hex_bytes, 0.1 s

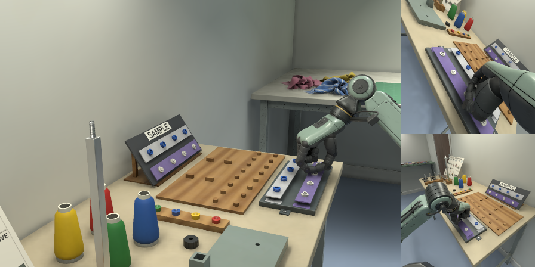R 310 443 1107, -1 100 0, -99 -1 -10, 0, tips 22 47 126, 26 62 127, 8 53 81, -14 50 72. Camera 1272, 0 28 96, 100 1 0

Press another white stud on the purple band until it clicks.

8007FD7DE800800800FFC8008008007F87F37FD800800800800800800
